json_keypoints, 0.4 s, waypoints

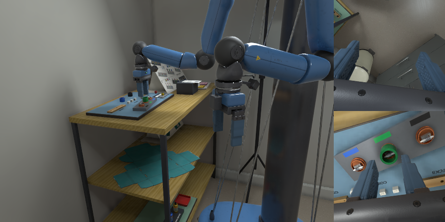R 434 -400 939, 0 -1 -100, 65 76 0, 40. L 287 216 939, 0 0 -100, 0 100 0, 94. Base. Camera 578 749 1200, -21 -93 -30, -97 24 -5
{"right": {"points": [433.4, -399.5, 1059.2, 414.6, -423.0, 939.2, 453.3, -377.4, 939.2]}, "left": {"points": [287.2, 215.6, 1059.5, 287.2, 272.6, 939.5, 287.2, 158.6, 939.5]}, "base": [0.0, 0.0, 0.000]}

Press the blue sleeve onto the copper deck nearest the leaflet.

{"right": {"points": [535.4, -517.5, 1046.4, 518.1, -541.2, 926.3, 553.5, -493.1, 926.6]}, "left": {"points": [287.6, 215.2, 1059.3, 287.6, 272.2, 939.3, 287.6, 158.2, 939.3]}}
